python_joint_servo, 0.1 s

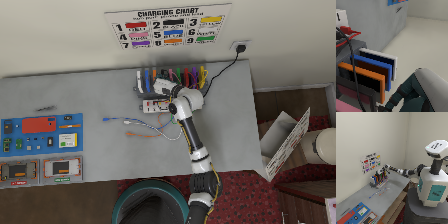R joints 26 45 74 71 -51 -106, 602 -530 1011, 72 -40 -57, 43 90 -8, 0, tips 17 38 124, 16 54 125, 7 45 63, -10 43 56, -22 42 51. Torso joints 430. Base. Camera 300 -368 2091, 14 -9 -99, -56 -83 -1
arm.servo_j([0.448, 0.781, 1.284, 1.241, -0.886, -1.851])
arm.gripper.move(0.000)
arm.move_thumb(0.017, 0.038, 0.124)
arm.move_index(0.016, 0.054, 0.125)
arm.move_middle(0.007, 0.045, 0.063)
arm.move_ring(-0.010, 0.043, 0.056)
arm.move_little(-0.022, 0.042, 0.051)
torso.move(0.430)
base.move(0.000, 0.000, 0.000)

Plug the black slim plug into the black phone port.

arm.servo_j([0.450, 0.778, 1.278, 1.242, -0.886, -1.856])
arm.move_thumb(0.021, 0.073, 0.106)
arm.move_index(0.024, 0.020, 0.104)
arm.move_ring(-0.011, 0.043, 0.056)
